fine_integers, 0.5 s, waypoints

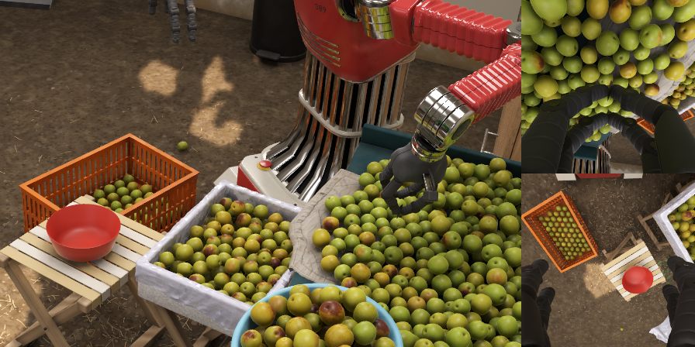R 542 40 751, 0 0 -100, 0 100 0, 126, tips 18 -74 147, 18 74 147, -18 74 147, -18 -74 147. L 326 646 641, -6 -31 -95, 94 -33 5, 0, tips 18 8 146, 18 -7 146, -18 -6 146, -18 6 146. Camera 1169 1619 1502, -41 -73 -55, -90 43 10
54242,4034,75108,-11,-31399,-4,12610,1842,-7381,14668,1842,7363,14674,-1842,7363,14674,-1842,-7363,14674,32574,64565,64079,23706,16611,-3386,0,1828,820,14639,1842,-710,14638,-1842,-633,14568,-1842,631,14591

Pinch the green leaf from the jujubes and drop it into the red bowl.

54248,4035,75134,-12,-31409,0,12610,1842,-7381,14669,1842,7362,14675,-1842,7362,14675,-1842,-7362,14675,44634,51601,66091,25496,15141,-2390,0,1828,326,14437,1842,-132,14428,-1842,-168,14384,-1842,155,14393
